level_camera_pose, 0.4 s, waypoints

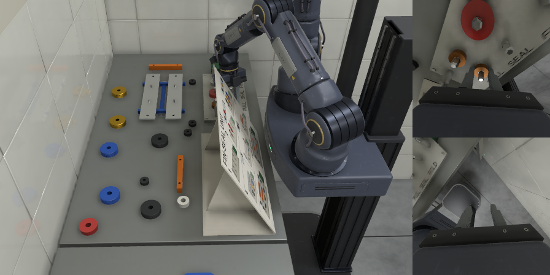R 335 717 1428, 0 100 0, 62 0 78, 43. L 98 867 1207, 11 98 -18, 85 0 53, 31. Base. Camera 1759, 0 65 76, 100 0 0
R584679607500600500562500578043 L524717552511598482585500553031 B500500500

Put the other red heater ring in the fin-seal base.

R584679607500600501562500578043 L524716552511598482584501554043
